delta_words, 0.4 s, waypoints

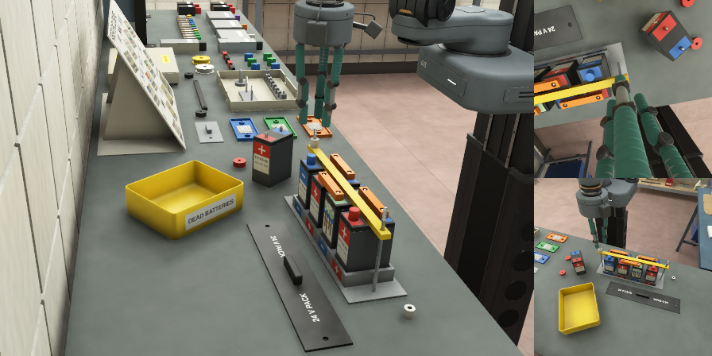R 104 386 1037, 0 100 0, -71 0 70, 32. Camera 561, 2 45 90, 100 -4 0

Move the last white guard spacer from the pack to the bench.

R right 1 down 44 tipaway 0 close 1
